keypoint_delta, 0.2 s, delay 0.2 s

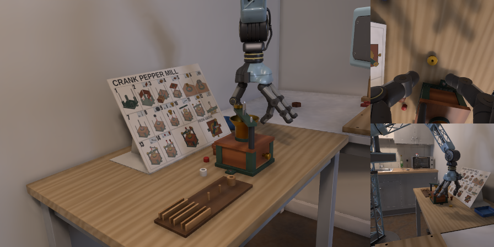R 207 285 1025, 0 100 0, 86 0 -52, 46, tips 0 -35 176, 30 121 160, 0 34 178, -30 121 160. Base. Camera 1212, -2 28 96, 100 6 0

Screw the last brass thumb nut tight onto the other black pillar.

R503555503495500502505500500t500500500i500504496m500500500r500503497 B500500500
